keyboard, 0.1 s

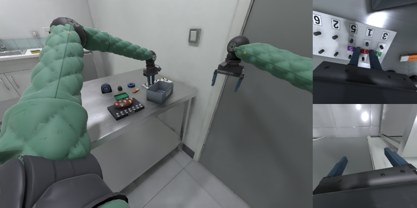R 384 295 619, 0 100 0, -77 0 63, 110. L -45 404 914, 0 100 0, -78 0 -62, 28. Camera 429, 0 56 83, 100 0 0

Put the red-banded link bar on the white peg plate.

L> d2 r14 s4 q1
